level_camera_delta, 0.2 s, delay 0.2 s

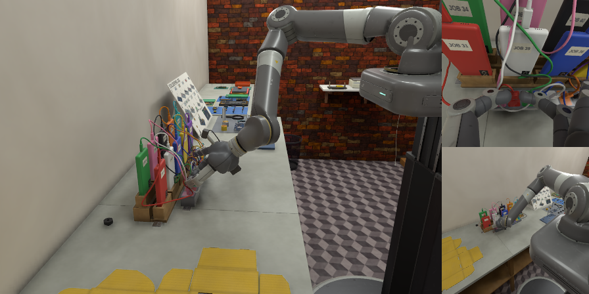R -101 465 985, -77 61 17, 18 -5 98, 13, tips 0 -19 158, 30 125 157, 0 17 160, -30 125 157. Base. Camera 1338, 0 34 94, 100 1 0

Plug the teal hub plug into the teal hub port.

R495500501500500500501t500500500i500500500m500500500r500499500 B500500500
